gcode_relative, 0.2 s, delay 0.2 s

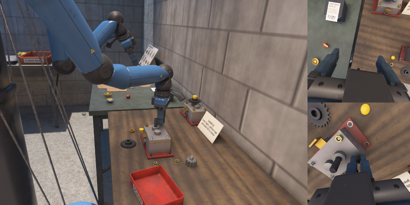R 499 56 94, 0 0 -100, 49 87 0, 12. L 412 350 318, 43 16 -89, 4 -99 -16, 94. Base. Camera 257 -781 517, 22 91 -36, 97 -22 4

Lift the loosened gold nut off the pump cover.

T1 G91 G1 X0.4 Y-0.2 Z0.0 A0.0 B-0.2 C2.9 S0.2
